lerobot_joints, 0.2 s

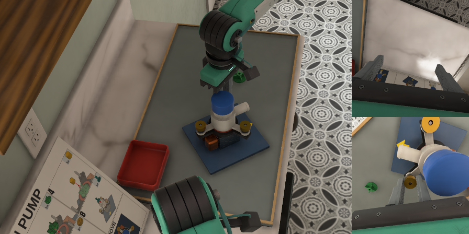R joints 93 55 -94 110 -89 88 -94, 552 -279 112, 0 0 -100, 53 85 0, 25. L joints 90 40 -76 103 -87 104 -117, 574 183 210, 0 0 -100, 0 100 0, 110. Torso joints 690. Base. Camera 495 464 980, 15 -61 -78, -99 -11 -10
{"right_j1.pos": 92.9, "right_j2.pos": 55.1, "right_j3.pos": -94.2, "right_j4.pos": 109.6, "right_j5.pos": -89.3, "right_j6.pos": 87.7, "right_j7.pos": -93.7, "right_grip.pos": 23, "left_j1.pos": 90.1, "left_j2.pos": 40.5, "left_j3.pos": -75.9, "left_j4.pos": 102.9, "left_j5.pos": -86.8, "left_j6.pos": 103.7, "left_j7.pos": -117.1, "left_grip.pos": 100, "t1.pos": 690.3, "forward.pos": 0.0, "left.pos": 0.0, "turn_left.pos": 0.0}

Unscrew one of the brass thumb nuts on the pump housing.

{"right_j1.pos": 92.4, "right_j2.pos": 54.9, "right_j3.pos": -93.7, "right_j4.pos": 109.4, "right_j5.pos": -89.2, "right_j6.pos": 88.2, "right_j7.pos": -122.2, "right_grip.pos": 0, "left_j1.pos": 90.0, "left_j2.pos": 40.5, "left_j3.pos": -76.0, "left_j4.pos": 103.0, "left_j5.pos": -86.9, "left_j6.pos": 103.6, "left_j7.pos": -117.1, "left_grip.pos": 100, "t1.pos": 691.2, "forward.pos": -0.2, "left.pos": 0.0, "turn_left.pos": 0.0}
